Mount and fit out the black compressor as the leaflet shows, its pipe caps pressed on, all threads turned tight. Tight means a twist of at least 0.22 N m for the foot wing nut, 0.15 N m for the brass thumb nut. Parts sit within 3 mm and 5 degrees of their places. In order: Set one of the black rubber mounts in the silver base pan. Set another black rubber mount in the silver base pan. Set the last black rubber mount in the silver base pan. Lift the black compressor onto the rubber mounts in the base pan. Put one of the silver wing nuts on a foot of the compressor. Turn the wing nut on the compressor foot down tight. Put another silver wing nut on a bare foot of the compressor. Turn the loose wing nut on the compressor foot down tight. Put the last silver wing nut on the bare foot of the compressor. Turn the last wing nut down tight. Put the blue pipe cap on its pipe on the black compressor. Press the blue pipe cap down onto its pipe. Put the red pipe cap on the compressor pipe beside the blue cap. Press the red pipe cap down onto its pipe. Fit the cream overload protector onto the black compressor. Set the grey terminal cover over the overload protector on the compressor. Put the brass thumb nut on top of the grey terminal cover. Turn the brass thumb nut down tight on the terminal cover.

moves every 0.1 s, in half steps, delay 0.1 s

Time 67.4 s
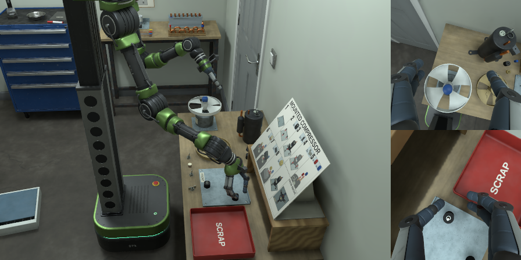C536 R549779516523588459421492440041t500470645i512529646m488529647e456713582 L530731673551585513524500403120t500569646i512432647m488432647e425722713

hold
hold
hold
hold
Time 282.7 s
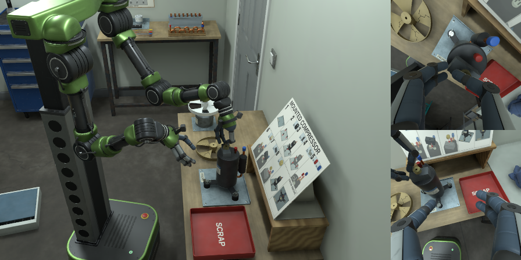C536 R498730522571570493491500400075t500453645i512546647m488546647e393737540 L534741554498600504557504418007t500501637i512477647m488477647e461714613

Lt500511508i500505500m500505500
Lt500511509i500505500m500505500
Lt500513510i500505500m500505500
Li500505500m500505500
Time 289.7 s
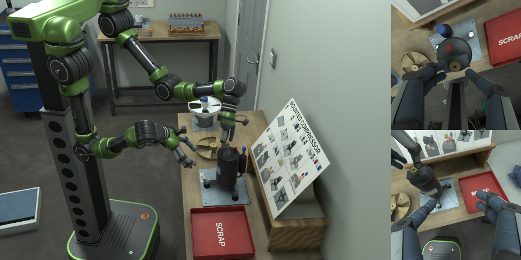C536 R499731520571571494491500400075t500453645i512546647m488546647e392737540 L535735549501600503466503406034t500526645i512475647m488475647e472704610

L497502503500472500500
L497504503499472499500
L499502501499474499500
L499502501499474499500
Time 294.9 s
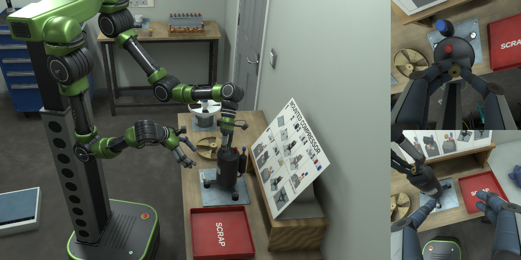C536 R499731520571571494491500400075t500453645i512546647m488546647e392737540 L535741549501600502468503405012t500515644i512485647m488488645e470706611

hold
Lt500482492i500519492m500512495
Lt500494498i500507498m500504499
Lt500501500i500499500m500499500
Lt500502500i500498500m500498500
Lt500503500i500497500m500497500
L499500501t500504500i500496500m500496500
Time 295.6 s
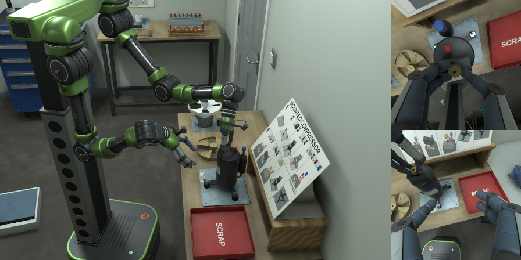C536 R499731520571571494491500400075t500453645i512546647m488546647e393737540 L535741549501600502467503406017t500518644i512482647m488485646e470706611

Lt500506500i500494500m500493500
Lt500507501i500493500m500492501
Lt500507501
Li500498500m500498501
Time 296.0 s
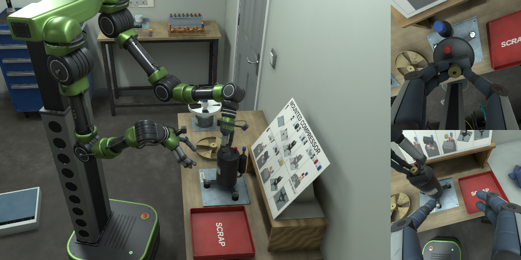C536 R499731520571571494491500400075t500453645i512546647m488546647e392737540 L535741549501600502467502406029t500523644i512476647m488478646e470706611

L497498503500502500500t500507501i500499500m500498500
L497490503t500506501
L499480501t500506501
L499468501t500501501
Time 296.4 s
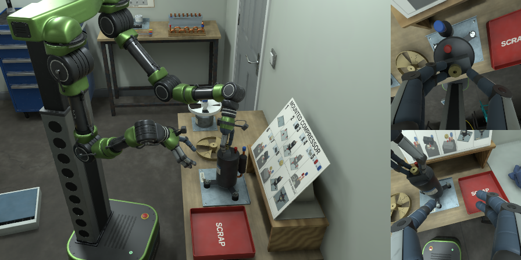C536 R499731520571571494491500400075t500453645i512546647m488546647e392737540 L535740549501600502466502406038t500531646i512475647m488476647e470705611

L499462501t500496500
L497466503
L497474503
L497484503t500498500
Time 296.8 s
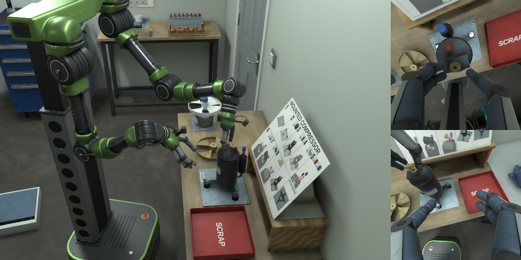C536 R499731520571571494491500400075t500453645i512546647m488546647e392737540 L535734549501600502466503406035t500527646i512475647m488475647e471704610

hold
hold
hold
L497480503497498494500t500504500i500496500m500496500
L497462503495498487500t500512500i500488500m500487500
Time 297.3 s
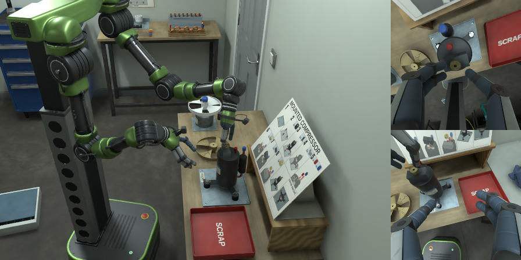C536 R499731520571571494491500400075t500453645i512546647m488546647e392737540 L535733549501600502466503406034t500526646i512475647m488475647e471704610

L494438503492496479500t500512500i500488500
L493426505489494471500m500491500
L493420505487494467500
L494422503486494462500
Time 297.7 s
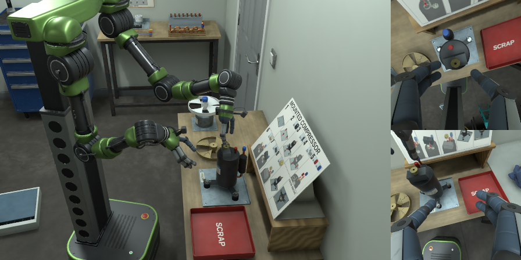C536 R499731520571571494491500400075t500453645i512546647m488546647e392737540 L535724549513599497469502405058t500538646i512463647m488463647e468708611

L494426503487494461500
L494428503486492460500
L493428505487492461500
L493432505490494464500
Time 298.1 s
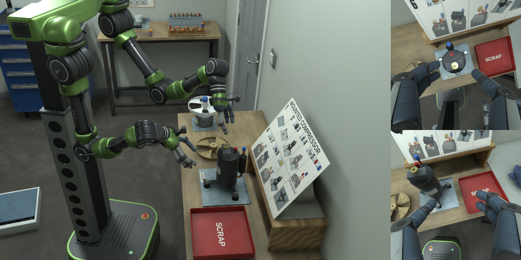C536 R499731520571571494491500400075t500453645i512546647m488546647e392737540 L535711549536593490473500404059t500539646i512462647m488462647e463712612

L494442503492496471500
L496458502495496479500
L496476502497498489500
hold
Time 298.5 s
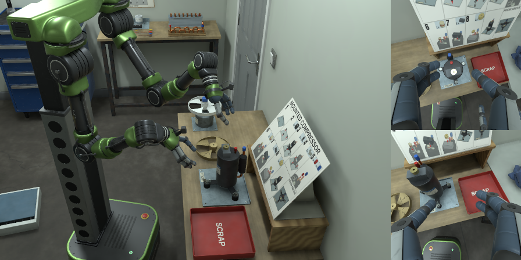C536 R499731520571571494491500400075t500453645i512546647m488546647e392737540 L535702549551585487476500403059t500539646i512462647m488462647e461714611

hold
hold
hold
hold
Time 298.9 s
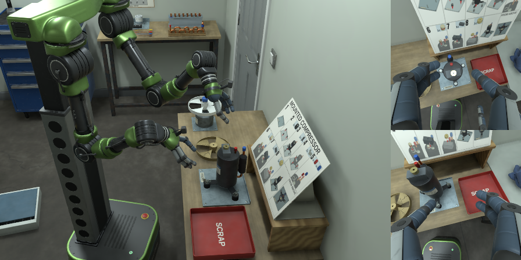C536 R499731520571571494491500400075t500453645i512546647m488546647e393737540 L534701549551585487476500403059t500539646i512462647m488462647e461714611

hold
hold
hold
hold
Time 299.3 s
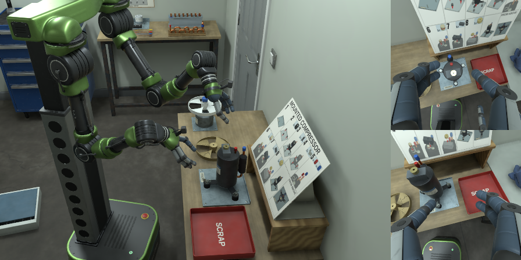C536 R499731520571571494491500400075t500453645i512546647m488546647e392737540 L534701549551585487476500403059t500539646i512462647m488462647e461714611

hold
